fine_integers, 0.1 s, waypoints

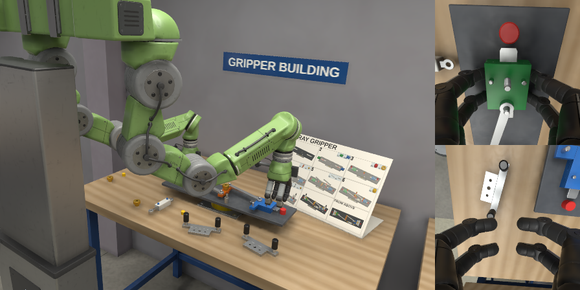R 429 -400 1010, 0 1 -100, 99 14 0, 22, tips 19 -19 131, 18 19 130, -18 19 130, -18 -20 130. L 563 51 918, 0 0 -100, 100 1 0, 50, tips 18 33 146, 18 -33 146, -18 -33 147, -18 33 146. Base. Camera -524 -773 1534, 80 51 -32, 55 -84 4
42888,-40030,100963,-20557,-23677,-44,2241,1860,-1923,13069,1842,1918,13038,-1842,1855,13002,-1842,-1957,13021,56347,5126,91808,22134,22249,-44,5021,1805,3284,14619,1842,-3338,14630,-1842,-3338,14652,-1842,3287,14633,0,0,0

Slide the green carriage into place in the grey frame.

42891,-40008,100977,-20565,-23685,-34,2244,1859,-1924,13070,1842,1861,13069,-1842,1860,12995,-1842,-1962,13014,56323,5391,91834,22127,22252,-32,4078,1805,3187,14619,1842,-3334,14730,-1842,-3334,14752,-1842,3190,14633,-6,2,3
